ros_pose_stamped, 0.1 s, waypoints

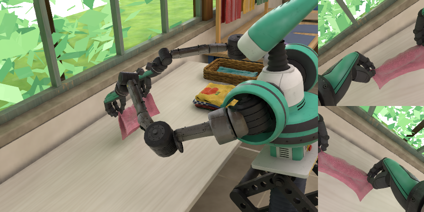R 676 -51 173, -1 13 -99, 100 3 0, 0, tips 16 44 122, 19 58 125, 4 58 126, -12 52 122, -27 53 110. L 671 134 173, 1 -15 -99, -100 -3 -1, 0, tips 19 -44 122, 23 -58 126, 4 -54 124, -12 -51 122, -28 -54 109. Base. Camera -292 1136 880, 54 -72 -45, -82 -57 -7
right_pose: {position: {x: 0.6764, y: -0.0506, z: 0.1732}, orientation: {x: -0.694, y: -0.717, z: -0.046, w: 0.050}}
right_gripper: {position: 0.0000}
right_thumb: {thumb_x: 0.0156, thumb_y: 0.0437, thumb_z: 0.1222}
right_index: {index_x: 0.0193, index_y: 0.0585, index_z: 0.1255}
right_middle: {middle_x: 0.0037, middle_y: 0.0584, middle_z: 0.1259}
right_ring: {ring_x: -0.0122, ring_y: 0.0516, ring_z: 0.1215}
right_little: {little_x: -0.0270, little_y: 0.0531, little_z: 0.1095}
left_pose: {position: {x: 0.6706, y: 0.1338, z: 0.1730}, orientation: {x: 0.716, y: -0.694, z: 0.054, w: 0.049}}
left_gripper: {position: 0.0000}
left_thumb: {thumb_x: 0.0187, thumb_y: -0.0442, thumb_z: 0.1222}
left_index: {index_x: 0.0226, index_y: -0.0584, index_z: 0.1259}
left_middle: {middle_x: 0.0038, middle_y: -0.0545, middle_z: 0.1239}
left_ring: {ring_x: -0.0123, ring_y: -0.0514, ring_z: 0.1215}
left_little: {little_x: -0.0278, little_y: -0.0536, little_z: 0.1094}
base: {forward: 0.0000, left: 0.0000, turn_left: 0.000}

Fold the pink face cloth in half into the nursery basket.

right_pose: {position: {x: 0.6764, y: -0.0510, z: 0.1733}, orientation: {x: -0.694, y: -0.717, z: -0.046, w: 0.050}}
right_thumb: {thumb_x: 0.0182, thumb_y: 0.0656, thumb_z: 0.1112}
right_index: {index_x: 0.0199, index_y: 0.0426, index_z: 0.1192}
right_middle: {middle_x: 0.0044, middle_y: 0.0488, middle_z: 0.1216}
right_little: {little_x: -0.0271, little_y: 0.0539, little_z: 0.1095}
left_pose: {position: {x: 0.6710, y: 0.1329, z: 0.1725}, orientation: {x: 0.716, y: -0.694, z: 0.054, w: 0.049}}
left_thumb: {thumb_x: 0.0186, thumb_y: -0.0664, thumb_z: 0.1110}
left_index: {index_x: 0.0203, index_y: -0.0410, index_z: 0.1196}
left_middle: {middle_x: 0.0043, middle_y: -0.0491, middle_z: 0.1211}
left_ring: {ring_x: -0.0124, ring_y: -0.0522, ring_z: 0.1216}
left_little: {little_x: -0.0271, little_y: -0.0553, little_z: 0.1094}
base: {forward: -0.0003, left: -0.1215, turn_left: -0.012}
